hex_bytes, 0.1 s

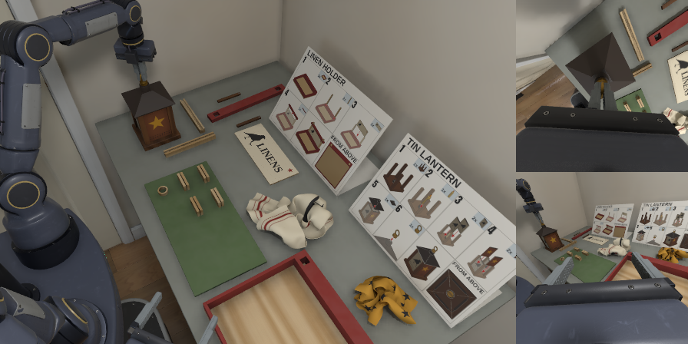R -140 779 309, 36 18 92, 93 5 -37, 110. L -367 807 1081, 0 100 1, 99 0 -13, 4. Base. Camera 1860, 0 76 65, 100 0 0

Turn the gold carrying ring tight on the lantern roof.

800800800800800800000800800800800800800D55800800800
